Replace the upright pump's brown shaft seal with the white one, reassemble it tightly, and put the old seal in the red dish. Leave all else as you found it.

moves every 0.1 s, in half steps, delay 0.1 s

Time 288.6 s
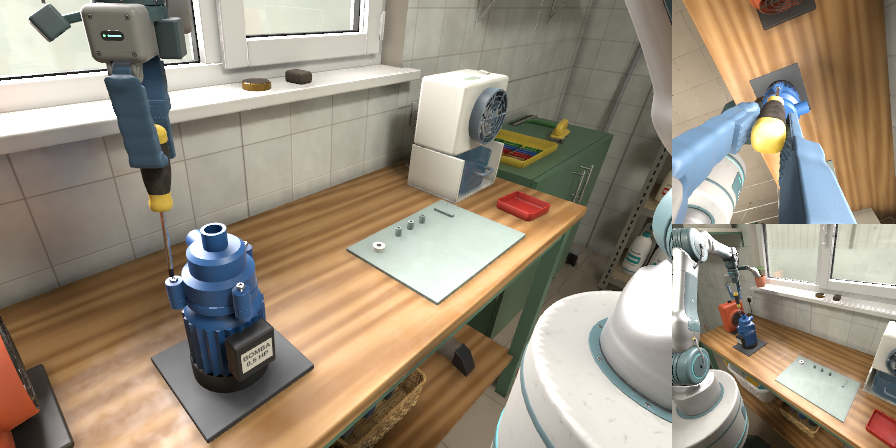C529 R449543360500600500487500599028e542462342

hold
hold
R498502501500484500500
R494500500500462500500
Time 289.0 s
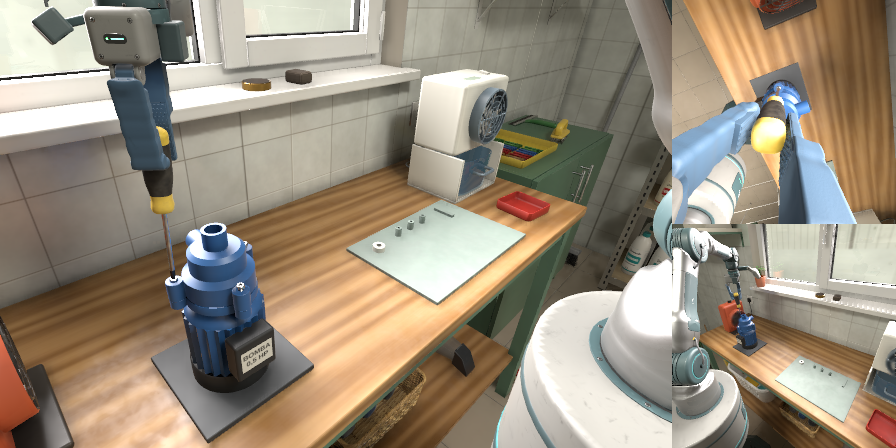C529 R449543360500600500486500599028e541462342

R486500502500428500500
R481500499501400502500
R480500495501386502500
R485498490501382504500
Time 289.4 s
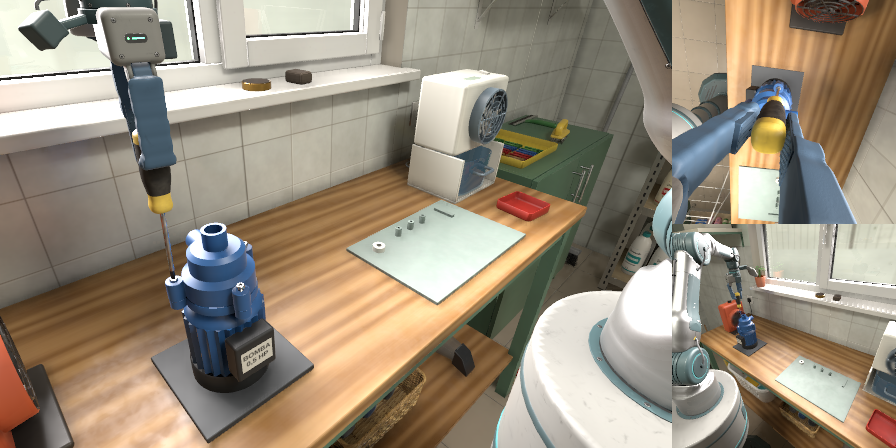C529 R445543360502600499427502569028e537466342

R486498487501382504500
R489498484499382504500
R492498481499382502500
R496498478499382502500
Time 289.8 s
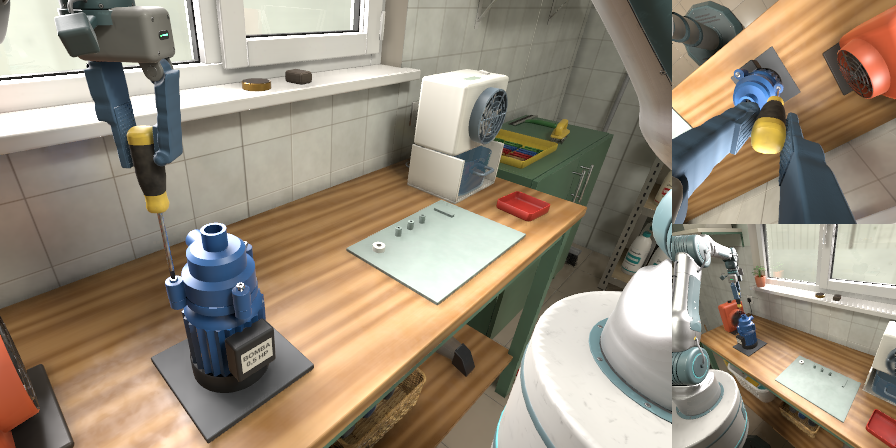C529 R442543357501600500401501490028e535467341

R500498477499384502500
R504498478499384502500
R509498481498382501500
R513498481498382501500
